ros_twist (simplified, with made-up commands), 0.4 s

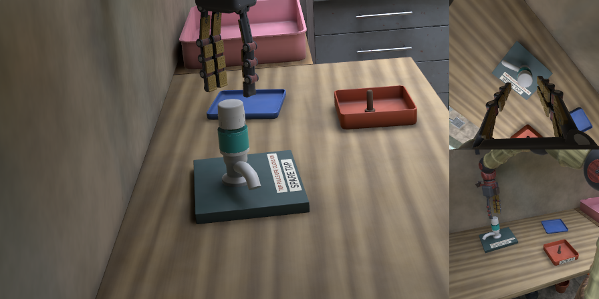R 686 459 198, 1 1 -100, 89 -45 0, 63. Camera 341 1535 559, 30 -87 -39, -95 -29 -9

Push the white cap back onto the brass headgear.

twist: {linear: {x: -0.169, y: -0.113, z: 0.064}, angular: {x: 0.00, y: 0.00, z: 0.00}}
gripper: {position: 0.062}
